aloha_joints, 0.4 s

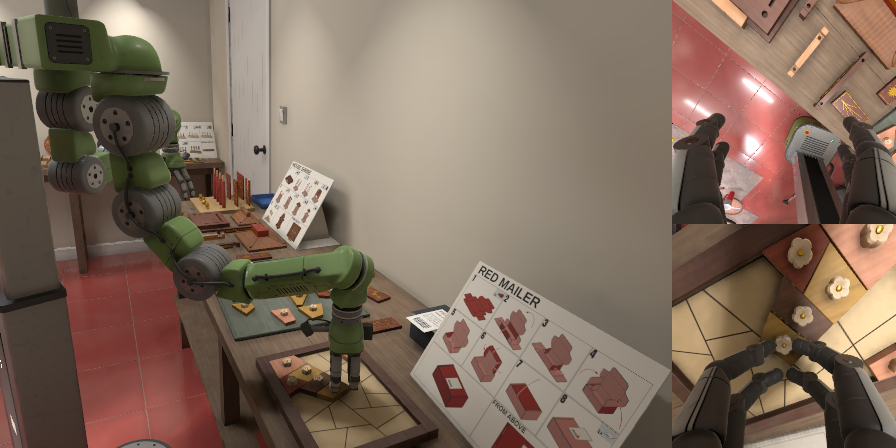R joints 58 4 28 73 131 133 25, 314 -566 40, 0 0 -100, 67 75 0, 16, tips 18 -16 146, 18 17 146, -18 10 144, -18 -9 144. L joints 35 -2 83 32 61 -149 136, 459 461 210, 0 0 -100, 34 -94 0, 126, tips 18 74 147, 18 -74 147, -18 -74 147, -18 74 147. Torso joints 749. Base. Camera -284 -1114 640, 68 67 -30, 71 -70 4
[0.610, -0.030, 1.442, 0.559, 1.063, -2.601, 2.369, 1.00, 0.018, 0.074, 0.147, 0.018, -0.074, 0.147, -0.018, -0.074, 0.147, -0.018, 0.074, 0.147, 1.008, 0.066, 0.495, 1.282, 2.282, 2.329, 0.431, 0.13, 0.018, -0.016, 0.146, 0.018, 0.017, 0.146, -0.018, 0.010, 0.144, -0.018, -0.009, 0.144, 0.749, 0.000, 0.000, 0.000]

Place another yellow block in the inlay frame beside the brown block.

[0.610, -0.030, 1.442, 0.559, 1.063, -2.600, 2.369, 1.00, 0.018, 0.074, 0.147, 0.018, -0.074, 0.147, -0.018, -0.074, 0.147, -0.018, 0.074, 0.147, 1.007, 0.061, 0.493, 1.287, 2.285, 2.325, 0.435, 0.13, 0.018, -0.017, 0.146, 0.018, 0.017, 0.146, -0.018, 0.009, 0.144, -0.018, -0.009, 0.144, 0.749, 0.000, 0.000, 0.000]
